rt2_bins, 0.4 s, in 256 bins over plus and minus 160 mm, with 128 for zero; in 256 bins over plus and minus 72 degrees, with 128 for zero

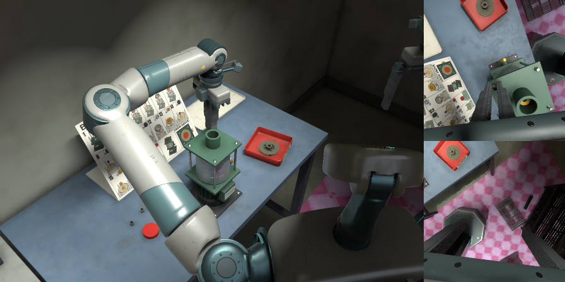R 455 -345 419, 1 0 -100, 0 -100 0, 128. L 605 189 268, 0 0 -100, -89 -45 0, 12. Base. Camera -313 318 1088, 71 -10 -69, -14 -99 0

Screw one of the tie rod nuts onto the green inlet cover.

0 128 128 128 128 128 128 0 128 128 128 128 128 41 255 128 128 128
